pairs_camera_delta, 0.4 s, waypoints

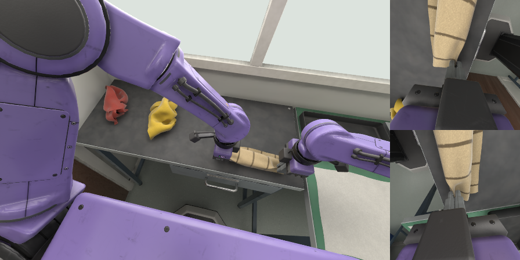R 292 128 538, 1 51 86, 22 -84 49, 5. L 87 88 563, 1 51 86, -22 84 -49, 5. Base. Head 12 58. Camera 1357, 0 -53 -85

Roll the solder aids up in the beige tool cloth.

R: position x=-1 y=+3 z=+0 rotation rx=-0.5 ry=-0.1 rz=+0.1 grip=+2 | L: position x=-1 y=+3 z=+1 rotation rx=-0.4 ry=-0.2 rz=+0.1 grip=+2 | base forward=+0 left=+0 turn_left=+0.0
